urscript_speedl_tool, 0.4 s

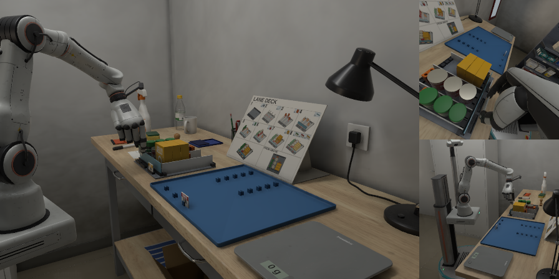R -285 330 1293, 9 97 22, 50 15 -85, 25, tips 21 35 176, 21 97 178, 9 64 89, -15 61 79, -31 59 72. Base. Camera 423, 0 23 97, 100 2 0

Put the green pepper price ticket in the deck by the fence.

speedl(in_tool([-0.012, -0.088, 0.080, 0.03, -0.01, 0.02]), a=5)
rq_move(237)
set_thumb([0.000, 0.000, 0.000])
set_index([0.000, 0.000, 0.000])
set_middle([0.000, 0.000, 0.000])
set_ring([0.000, 0.000, 0.000])
set_little([0.000, 0.000, 0.000])
set_base([0.000, 0.000, 0.000])
